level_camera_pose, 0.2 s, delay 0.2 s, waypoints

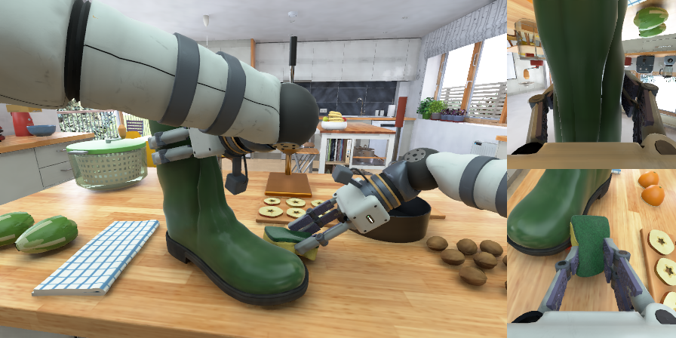R 95 246 407, -77 62 14, 4 -18 98, 35. L -125 73 419, -70 25 67, -69 2 -72, 83. Camera 1186, 0 26 96, 100 0 0
R524561352423562514504482598035 L469518355430525567431502428083

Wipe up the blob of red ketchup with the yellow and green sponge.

R530561347423562515505482598031 L469519355431526567430500428073
